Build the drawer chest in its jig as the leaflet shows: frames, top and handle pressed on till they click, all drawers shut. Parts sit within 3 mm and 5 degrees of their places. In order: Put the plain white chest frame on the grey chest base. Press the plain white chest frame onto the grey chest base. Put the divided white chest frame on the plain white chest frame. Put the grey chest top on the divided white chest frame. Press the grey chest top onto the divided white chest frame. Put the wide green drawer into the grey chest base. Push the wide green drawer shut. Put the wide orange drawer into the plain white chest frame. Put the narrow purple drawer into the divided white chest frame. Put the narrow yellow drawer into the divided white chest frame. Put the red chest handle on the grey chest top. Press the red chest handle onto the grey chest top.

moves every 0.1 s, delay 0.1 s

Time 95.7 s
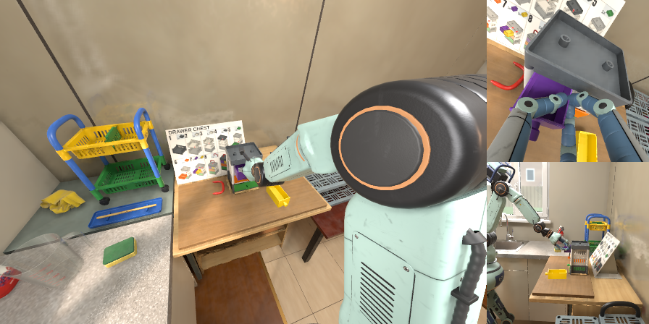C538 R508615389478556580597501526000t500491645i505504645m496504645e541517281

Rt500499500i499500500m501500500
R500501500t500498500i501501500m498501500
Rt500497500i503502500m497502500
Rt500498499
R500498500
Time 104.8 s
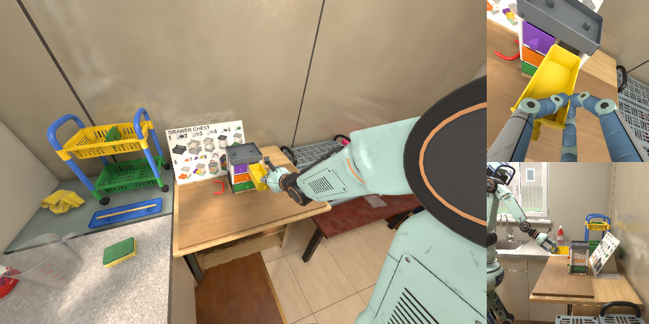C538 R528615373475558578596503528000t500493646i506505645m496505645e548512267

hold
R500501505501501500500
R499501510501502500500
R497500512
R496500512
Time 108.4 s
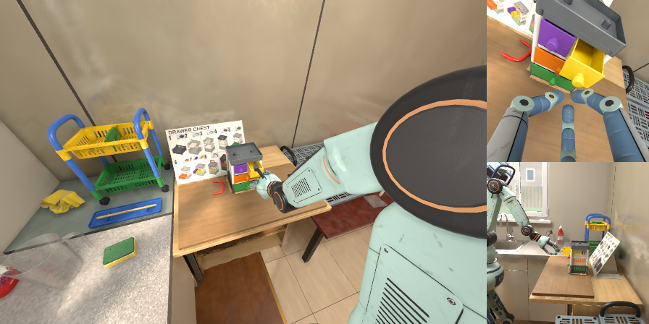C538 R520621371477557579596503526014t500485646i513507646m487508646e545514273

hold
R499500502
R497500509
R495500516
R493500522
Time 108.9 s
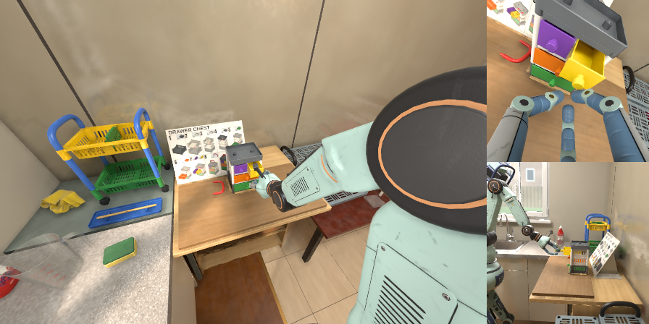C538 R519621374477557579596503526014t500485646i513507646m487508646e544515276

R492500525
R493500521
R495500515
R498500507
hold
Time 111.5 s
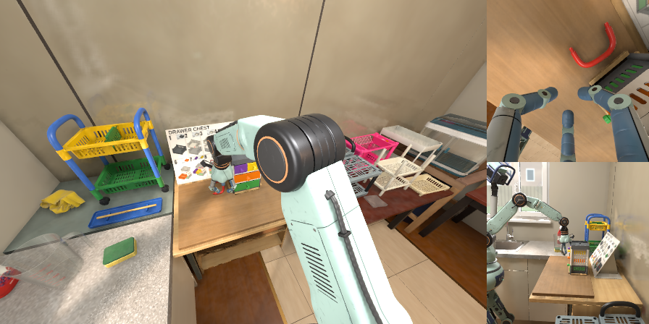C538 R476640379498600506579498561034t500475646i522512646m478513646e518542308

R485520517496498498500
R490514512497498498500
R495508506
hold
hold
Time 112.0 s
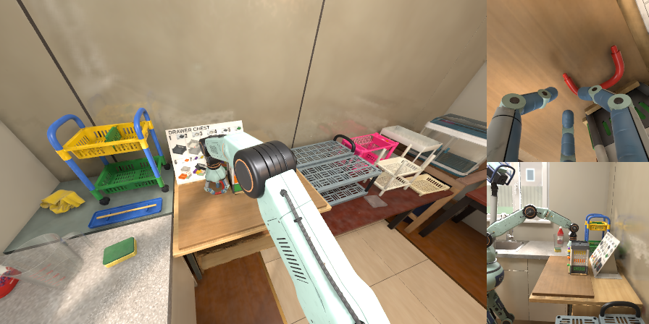C538 R471647385501600500577499563034t500475646i522512646m478513646e513554315

hold
hold
R501510502500500501500
R502519503500499501500
R501521502
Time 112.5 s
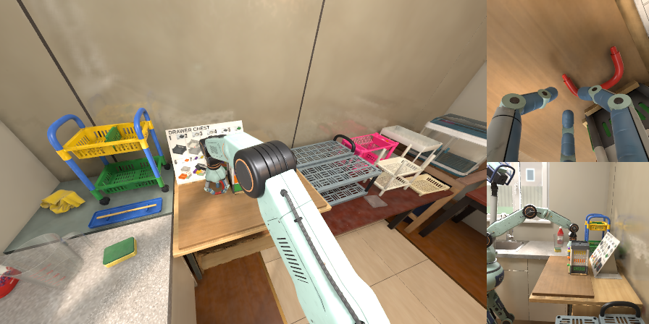C538 R472651385500600501577499564034t500475646i522512646m478513646e513555316

R500517501
R500511500
hold
Rm500500501
Rt500499501
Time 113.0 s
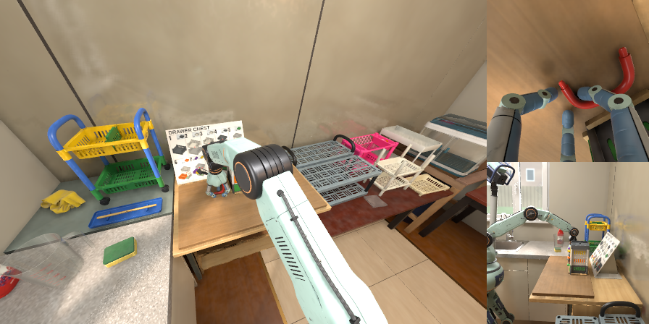C538 R472655386500600501577500564034t500475646i521512646m478513646e512557317

Rt500504501i496498501m503498501
Ri496498500
Rt500505500i495498500m504498500
Rt500506500i495497500m504497500
Rt500506500i495497500m504497500
Rt500506500i495497500m504497500
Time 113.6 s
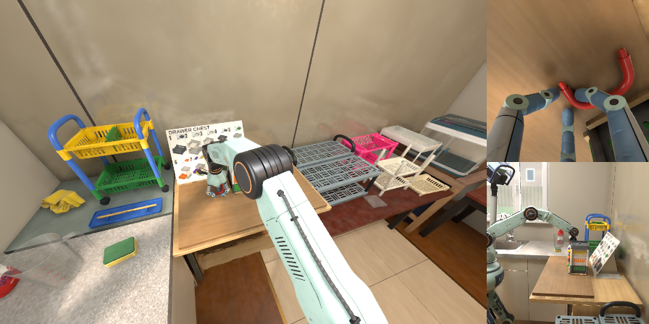C538 R471654386499600500577500564024t500479647i516509647m482510647e513557317

Rt500506500i495497500m505497500
Rt500507499i495497499m505497500
Rt500503499i497498499m502499499
Rt500506497i492496495m506497496
Rt500509495i487494492m511495493
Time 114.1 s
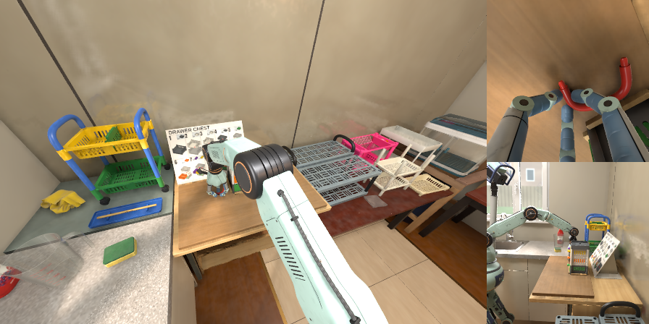C538 R471654386499600501577500564015t500483647i513507647m486507646e513557317

Rt500511494i484492491m514494492
R501503500m513495494
R501496500t500509496i486493492m512497494
R501487500m512498495
R500478500
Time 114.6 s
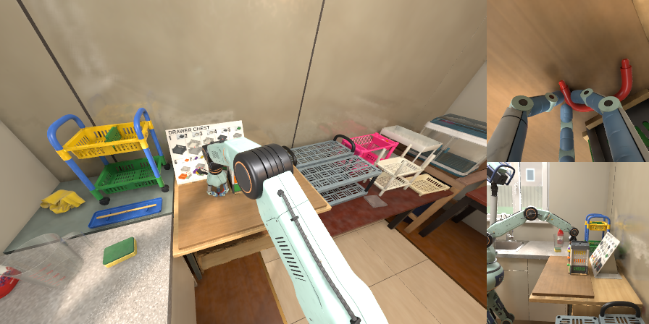C538 R472652386500600501577499564009t500488644i512507647m489503644e513556316

R500475499i485492492m510497495
R500480499
R500486500
R499493501
Rt500501499i490495495m507501497
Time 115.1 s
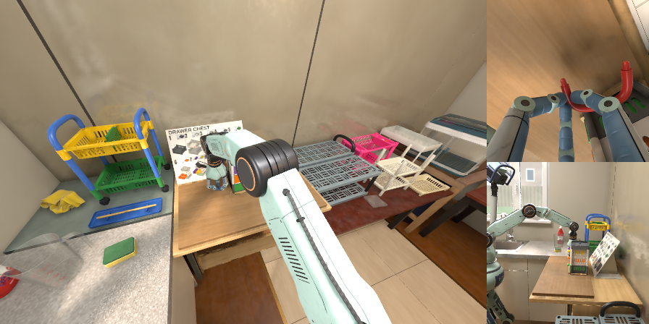C538 R472643386500600501577499564007t500489644i511506646m489502644e514552314

hold
hold
R497502497499496501500
R493504494499492501500
R489506492499489502500
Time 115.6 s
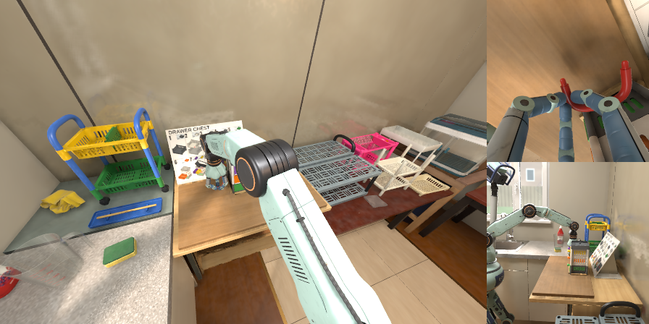C538 R470644384499600500573501569008t500489644i512506646m489502644e513552314

R486507490499486503500
R486508490499484503500t500502500
R486509489499484503500m507502498
R488511491499487502500m507502497
R490514493499491502500
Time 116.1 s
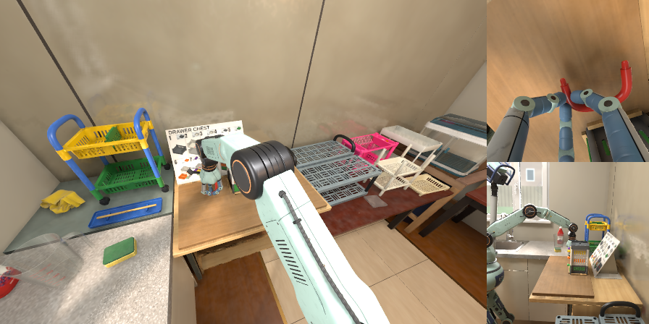C538 R463649379495600497551505586008t500489644i512507647m489503644e511553313

R495515497499495502500
R499515499
R500509500
hold
Rt500502499i489494494m508501497
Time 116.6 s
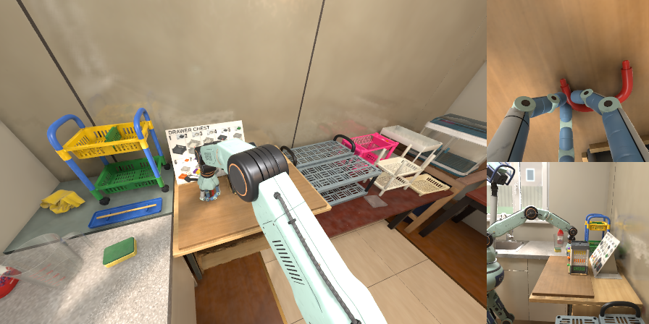C538 R461654378493600496547507588008t500490644i512507647m489503644e510556314

Rt500503498i488493493m510500496
Rt500502499i490494495m508499497
Rt500501500i497498499m503500499
R500500500t500499500i501501500m499501500
Rt500497500i503502500m497502500
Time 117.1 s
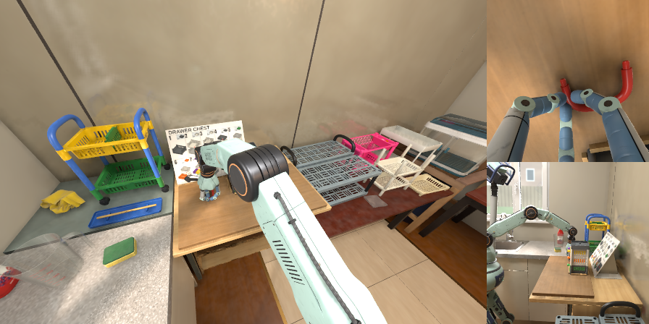C538 R461654378493600496547507588008t500489644i513507647m489503644e510556314

R500499500t500494500i504503499m495503500
R500492500t500487502i510506500m490508502
R500484500i508505500m492507502
R500483500i505503500
R500486500500500499500m498503501
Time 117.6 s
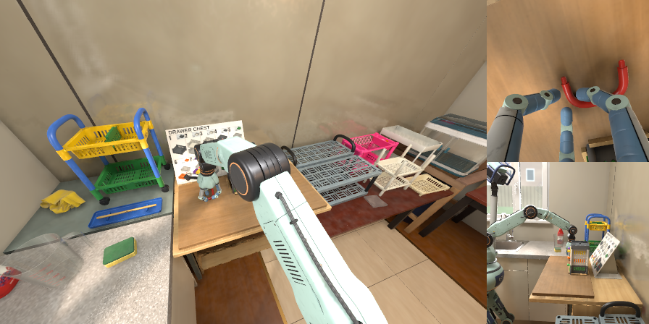C538 R461649378493600496547507588032t500476646i522513646m480510646e510553313

R500492501
R500497500
Rm499501500
hold
R500500501500501500500
R500500502500508500500
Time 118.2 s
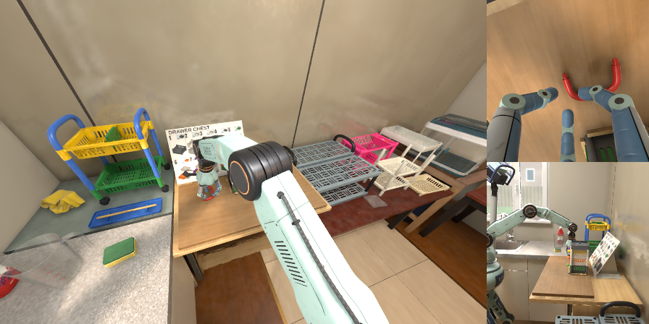C538 R461647378494600496548506588034t500476646i522513646m478512646e511553313

R500500504499517500500
R501500506498525500500
R501500507498531499500
R500500508498535499500
R500501508498535499500
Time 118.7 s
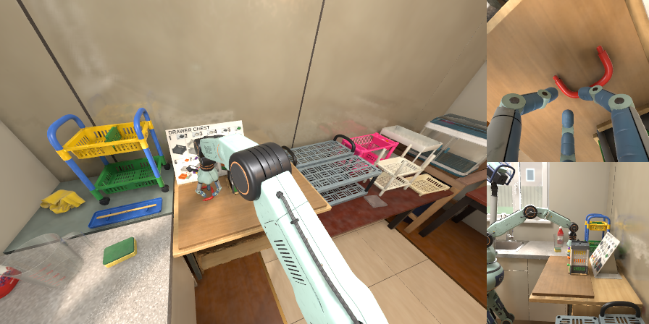C538 R462646381493600496580508559034t500476646i522513646m478512646e510555314

R501500507498535499500
R501500508498537499500
R500500508498537499500
R500501508498536499500
R500500507498535499500
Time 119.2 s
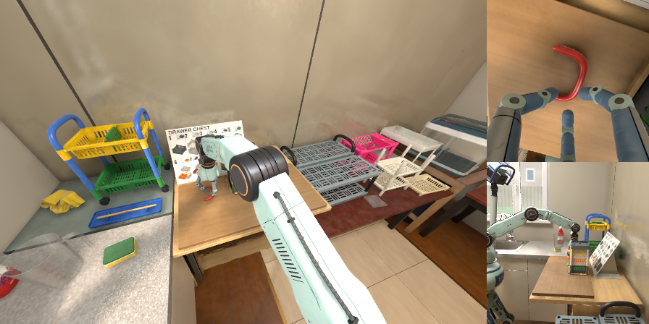C538 R462647385493600497600507495034t500476646i522513646m478512646e510559317

R500500507498535499500
R501500507498531499500
R501500506499526499500
R500500505499520500500
R500500503499513500500
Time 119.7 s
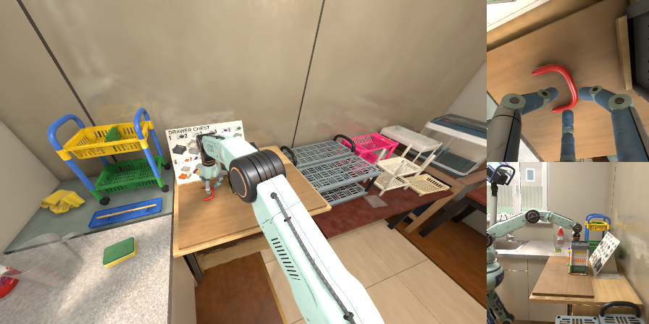C538 R462647389493600497579504438034t500476646i522513646m478512646e510562319

R500500501500507500500
R500500500
R500500500
hold
R500502500
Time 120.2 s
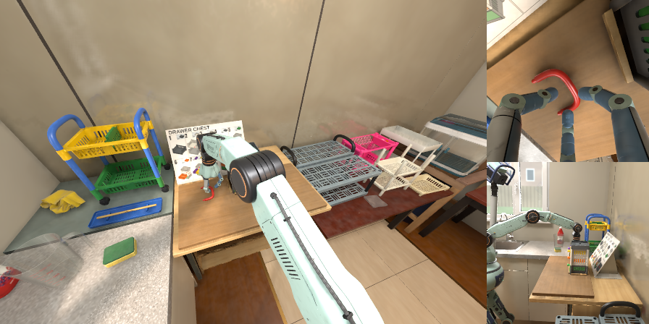C538 R462647389493600498575504434034t500476646i522513646m478512646e510562319

R499510500500499499500
R498519500
R498521500
R499518500
R500510500
